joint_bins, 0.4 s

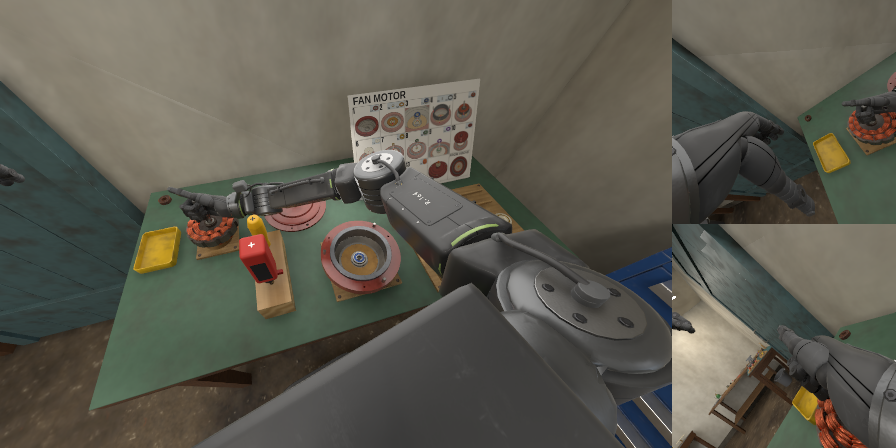R joints 74 14 -105 67 41 31 128, 560 145 137, -39 92 2, 92 39 0, 0, tips 54 80 67, 19 38 47, 4 37 44, -10 36 43, -25 39 51. L joints 147 61 -128 114 91 -68 50, 505 271 316, 0 0 -100, -100 0 0, 81, tips 13 10 103, 18 -89 104, 3 -90 105, -11 -90 102, -24 -88 86. Torso joints 682. Base. Camera 124 -32 535, 53 -28 -80, -46 -89 0

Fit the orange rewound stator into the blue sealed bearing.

138 171 131 175 128 121 124 0 128 128 128 128 128 128 128 128 128 128 128 127 128 127 127 127 128 128 127 128 128 128 255 128 128 128 128 128 128 128 128 128 128 128 128 128 128 128 128 128 128 128
